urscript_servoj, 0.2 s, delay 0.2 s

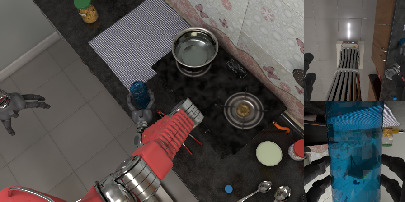R joints 26 51 -94 88 -43 -91 50, 416 -458 125, 82 -56 -13, 56 83 1, 73, tips 19 -43 146, 18 46 147, -18 45 147, -18 -42 147. L joints 100 6 -87 83 -80 95 -12, 467 -63 507, 0 0 -100, 0 -100 0, 126, tips 18 74 147, 18 -74 147, -18 -74 147, -18 74 147. Torso joints 695. Camera -130 -307 1454, 34 -12 -93, -62 -77 -13
servoj([0.4466, 0.8868, -1.6486, 1.5335, -0.7496, -1.5849, 0.8696]) # right
rq_move(107) # right
set_thumb([0.019, -0.043, 0.146]) # right
set_index([0.018, 0.046, 0.147]) # right
set_middle([-0.018, 0.045, 0.147]) # right
set_ring([-0.018, -0.042, 0.147]) # right
servoj([1.7502, 0.1062, -1.5137, 1.4564, -1.4023, 1.6638, -0.2079]) # left
rq_move(0) # left
set_thumb([0.018, 0.074, 0.147]) # left
set_index([0.018, -0.074, 0.147]) # left
set_middle([-0.018, -0.074, 0.147]) # left
set_ring([-0.018, 0.074, 0.147]) # left
set_torso([0.695])

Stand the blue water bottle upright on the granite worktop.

servoj([0.4419, 0.8805, -1.6437, 1.5197, -0.7508, -1.5771, 0.8744]) # right
rq_move(137) # right
set_thumb([0.019, -0.024, 0.144]) # right
set_index([0.018, 0.016, 0.142]) # right
set_middle([-0.018, 0.015, 0.142]) # right
set_ring([-0.018, -0.015, 0.142]) # right
servoj([1.7500, 0.1020, -1.5144, 1.4499, -1.4025, 1.6645, -0.2103]) # left
